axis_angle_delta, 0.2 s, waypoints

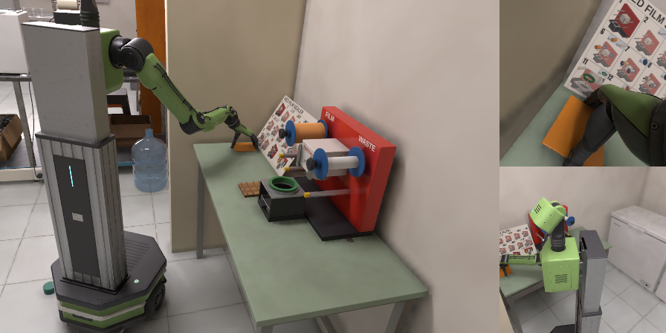R 509 -509 13, 6 -1 -100, 44 -90 3, 96, tips 16 -16 122, 21 106 124, 4 105 125, -12 105 121. Base. Camera -1218 -895 775, 88 18 -44, 23 -97 8

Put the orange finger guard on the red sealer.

position: -0.3 -0.1 1.4; rotation: -0.53 0.83 0.17 0.3; gripper: 9.2; thumb: -0.1 1.6 0.4; index: 0.0 -0.7 0.3; middle: 0.0 -0.4 0.1; ring: 0.0 -0.3 0.1
base: 0.0 0.0 0.0
